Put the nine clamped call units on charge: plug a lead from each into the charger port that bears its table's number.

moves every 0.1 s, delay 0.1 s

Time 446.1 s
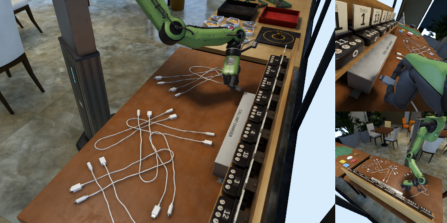C541 R570666475517597481453491412006t518532606i518561608m506546563r490543555e503609493

hold
R500499503
R500499502
hold
hold
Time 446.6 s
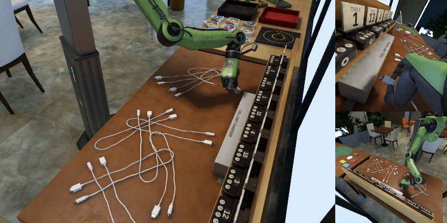C541 R568666472517597481451491413006t518532606i518561608m506546563r490543555e501609490

hold
hold
R488509507500499501500
R479519511501498502500
R485526508502496499500
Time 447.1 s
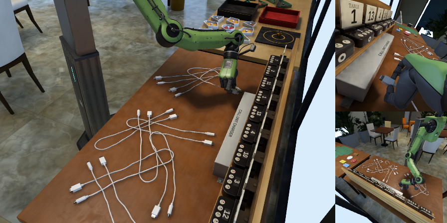C541 R567667473517597481451491413006t518532606i518561608m506546563r490543555e500610490

R500526500503495496500t500508496i502490494r500500501
R510521495503496496500t500507497i502490495
R515513493503497498500t500508496i502490494
R511505496t500510496i502488493
R504501499t501512495i503486492
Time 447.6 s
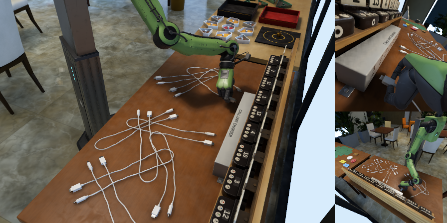C541 R567679473521597487457497410006t518532606i518561608m506546563r490543556e497613491

Rt501511495i503487492
Rt500507497i501490495r500500499
Ri499491495
Rt501507497
hold
